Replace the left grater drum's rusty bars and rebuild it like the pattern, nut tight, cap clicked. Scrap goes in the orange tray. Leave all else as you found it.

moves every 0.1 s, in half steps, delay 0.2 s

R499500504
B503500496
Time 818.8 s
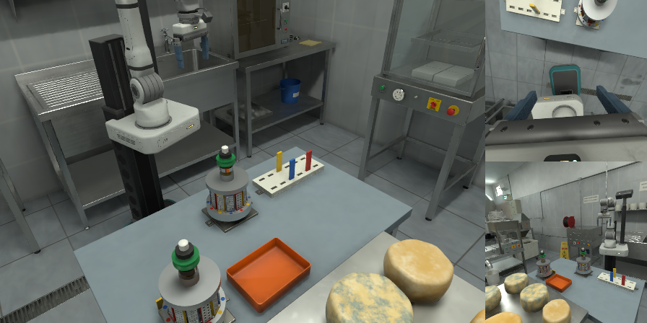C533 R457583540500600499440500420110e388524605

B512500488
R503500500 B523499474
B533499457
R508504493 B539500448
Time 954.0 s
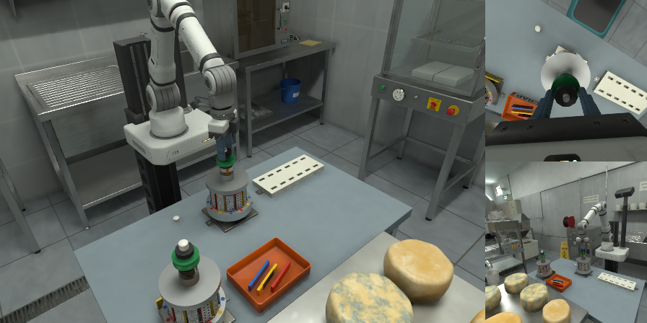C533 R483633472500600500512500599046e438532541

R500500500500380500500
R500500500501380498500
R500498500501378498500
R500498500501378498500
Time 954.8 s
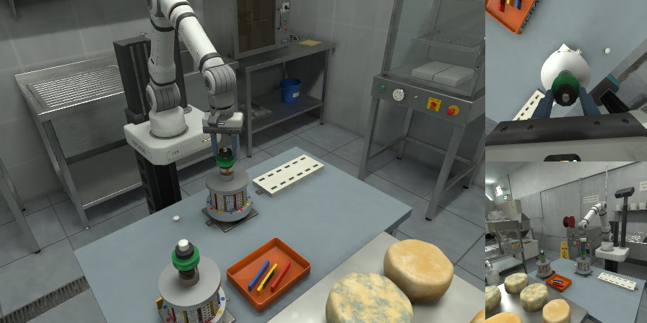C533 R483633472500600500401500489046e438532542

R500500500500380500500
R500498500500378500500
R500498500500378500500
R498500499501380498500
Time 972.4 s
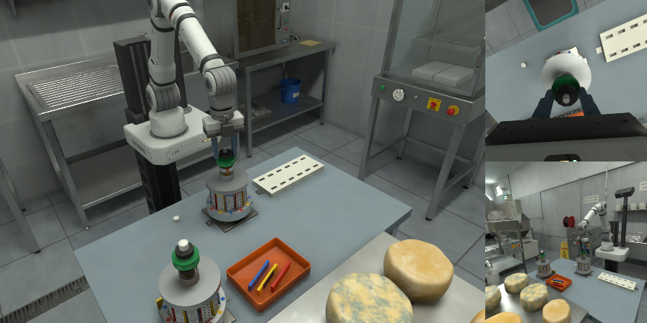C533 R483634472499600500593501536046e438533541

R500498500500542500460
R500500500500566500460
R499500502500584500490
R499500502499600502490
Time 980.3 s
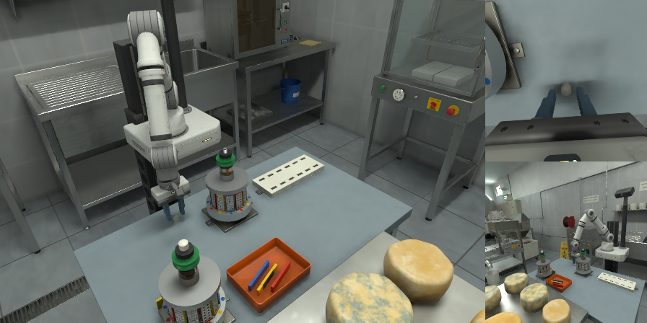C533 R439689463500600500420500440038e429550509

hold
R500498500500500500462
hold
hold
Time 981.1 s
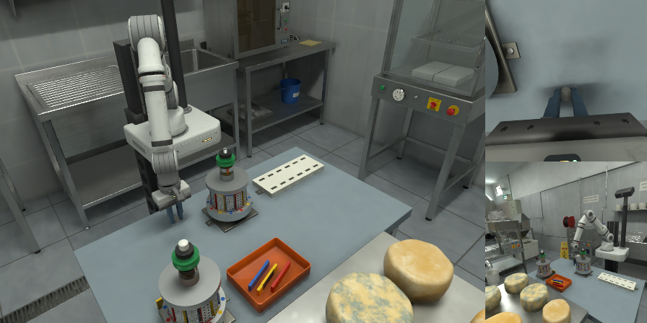C533 R439691463500600500420500440019e429551508

hold
R500470500
R500438500
R505408502
R512392503500500500500
R523384503
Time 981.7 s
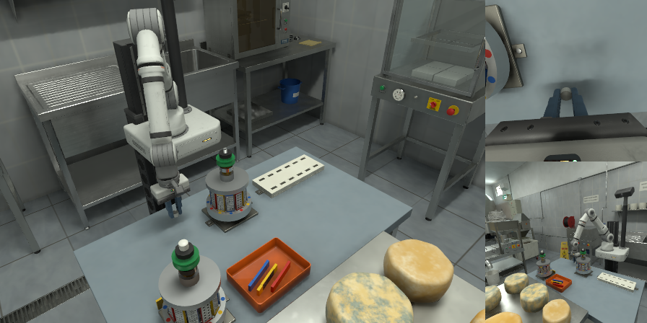C533 R440679463500600500420500440019e428544516

R532386508
R544390509
R554394511
R564400513
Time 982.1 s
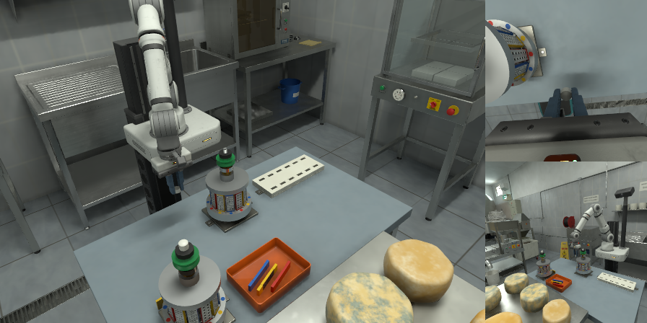C533 R446654464500600500420500440019e428534532

R570406514
R579412515
R585418516
R587428517
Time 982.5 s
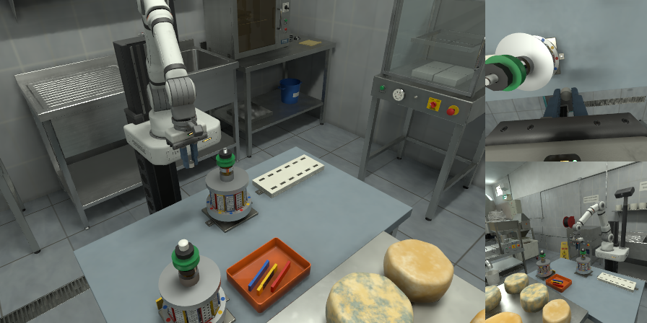C533 R461634468500600500420500440019e429530543

R585440516
R572464515
R554488511
R531512505
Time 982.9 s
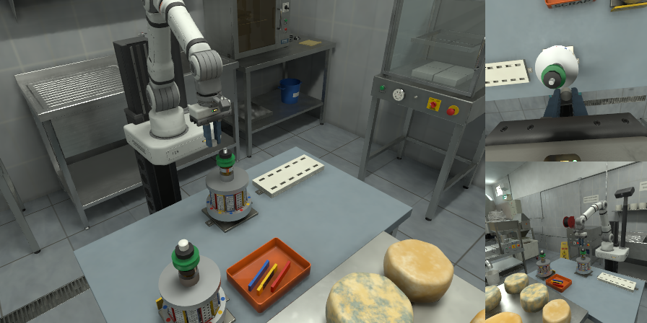C533 R479621471500600500420500440019e434530546

R511528500
R502524501
hold
hold
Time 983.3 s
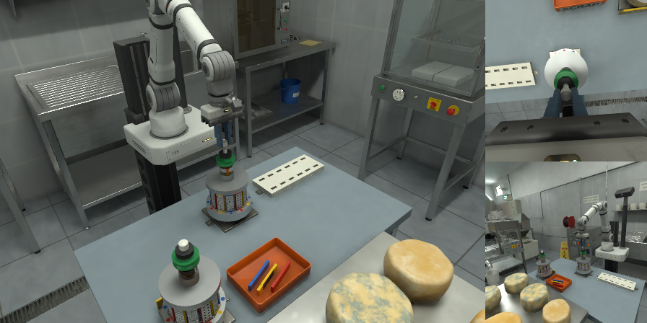C533 R483625472500600500420500440019e436531544

hold
hold
R501504498
R502508496
R502510496
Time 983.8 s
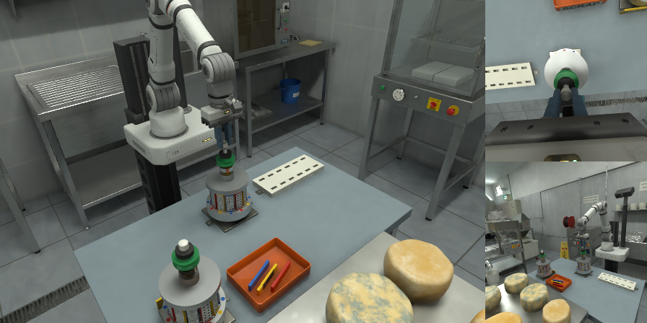C533 R483625472500600500420500440019e436531544

R501512498
R500512500
R499514502
R500516500
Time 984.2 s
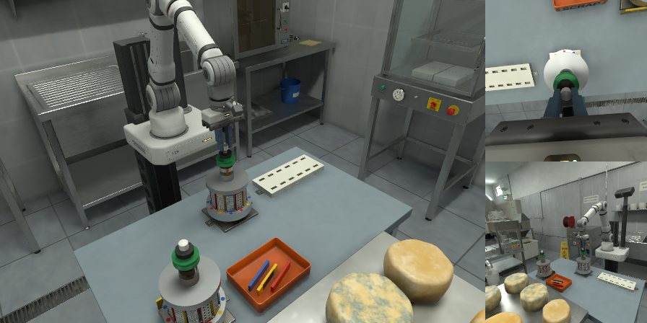C533 R483627471501600500420500440019e437531543

R501518498
R498512499
R499516497
R499522497
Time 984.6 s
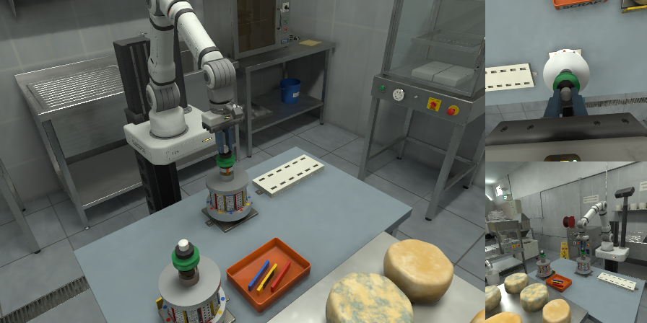C533 R483629472501600500420500440019e437532543

R499526497
R499528497
R499526497
hold
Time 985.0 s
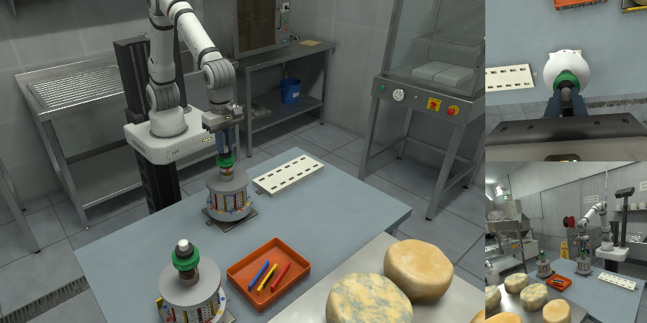C533 R483629472501600499420501440019e437532542

hold
R499516497
R499510497
R499504497
R499498497
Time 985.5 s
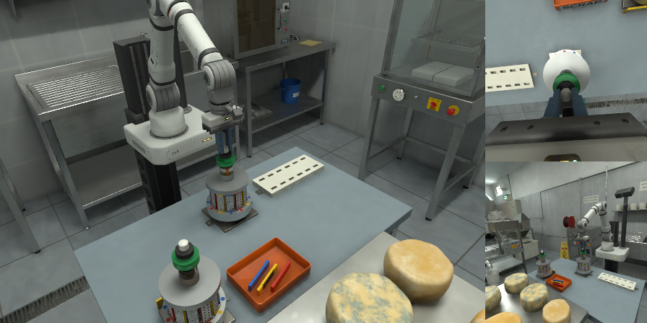C533 R483630472501600500420501440019e437532542

R499496497
hold
hold
R500500500
hold
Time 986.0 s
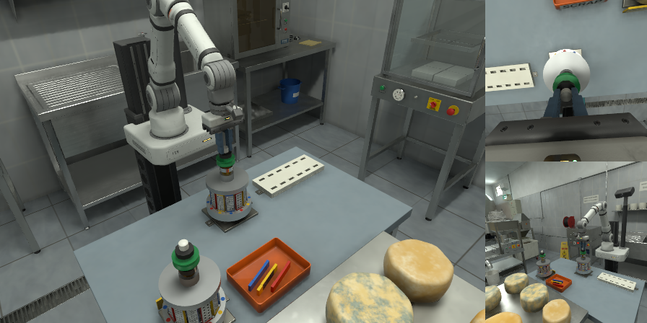C533 R483630472501600500420501440019e437532542

hold
hold
R500500500500500500521
hold
hold
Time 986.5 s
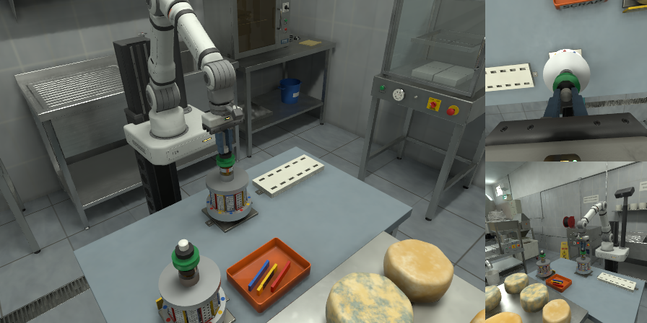C533 R483630472501600500420501440019e437532542

hold
hold
hold
hold
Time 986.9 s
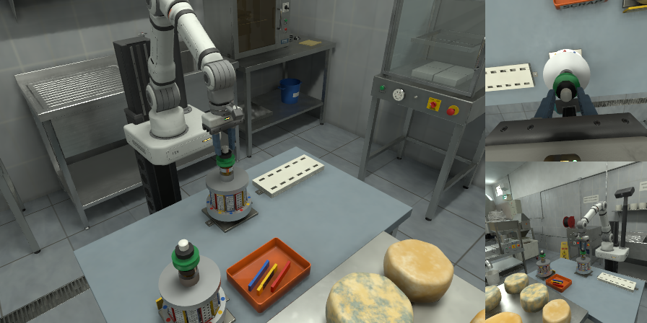C533 R483630472501600500420501440040e437532542

hold
R498472499499500502500
R498446499
R497436501
R492442503500500500540
R471446511
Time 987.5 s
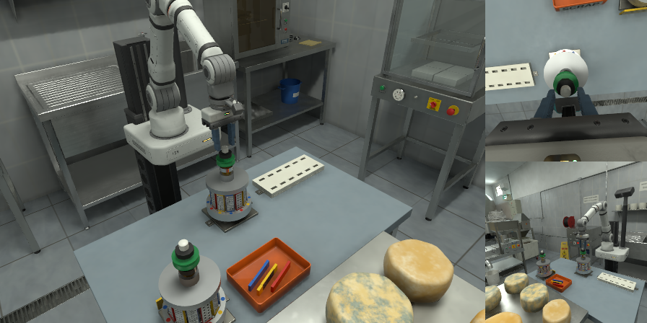C533 R483622472500600500420500440040e435530545

R446446522
R424446532
R413448538
R411450537
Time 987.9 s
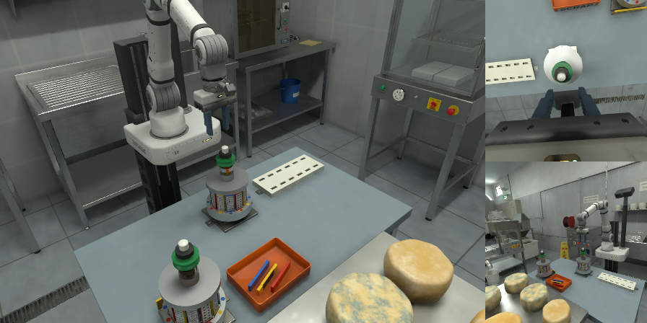C533 R475610475500600500420500440054e428527554

R414450536
R428456529
R446466522
R471482511
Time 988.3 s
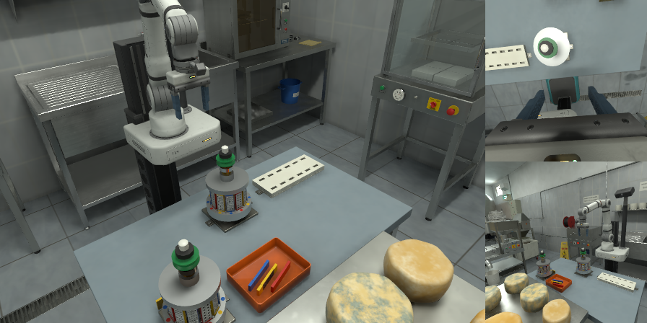C533 R457600483500600499420500440080e419524568

hold
hold
hold
hold
